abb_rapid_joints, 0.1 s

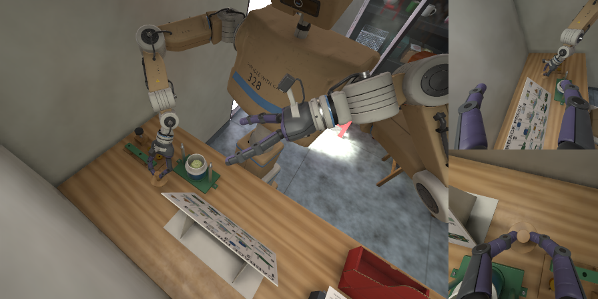R joints 86 26 -118 94 -36 -28 -141, 498 -152 141, 49 20 -85, 38 -93 0, 16, tips 0 -16 145, 0 16 146. L joints 104 45 -47 124 -82 6 -158, 406 129 559, 54 -61 -58, -83 -49 -26, 126, tips 0 75 146, 0 -74 147. Torso joints 673. Base. Camera 648 287 902, -46 -37 -81, -71 69 9
T_ROB_R: MoveAbsJ [86.0,25.5,-117.6,94.5,-36.2,-28.0,-141.3], vmax, fine, tool0;
T_ROB_R: g_MoveTo 15.9;
T_ROB_R: Set_thumb [0.0,-16.4,145.1];
T_ROB_R: Set_index [0.0,16.1,145.6];
T_ROB_L: MoveAbsJ [104.3,44.8,-47.5,124.4,-82.4,6.0,-158.4], vmax, fine, tool0;
T_ROB_L: g_MoveTo 126.1;
T_ROB_L: Set_thumb [0.0,74.6,146.0];
T_ROB_L: Set_index [0.0,-74.1,146.5];
Set_torso [672.7];
Set_base [0.0,0.0,0.0];

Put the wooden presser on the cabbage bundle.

T_ROB_R: MoveAbsJ [90.0,26.9,-116.0,108.4,-44.0,-32.3,-133.2], vmax, fine, tool0;
T_ROB_R: g_MoveTo 1.4;
T_ROB_R: Set_thumb [0.0,-1.7,139.1];
T_ROB_R: Set_index [0.0,-5.6,136.0];
T_ROB_L: MoveAbsJ [104.3,44.7,-47.6,124.3,-82.4,5.9,-158.4], vmax, fine, tool0;
Set_base [0.1,-0.1,0.0];
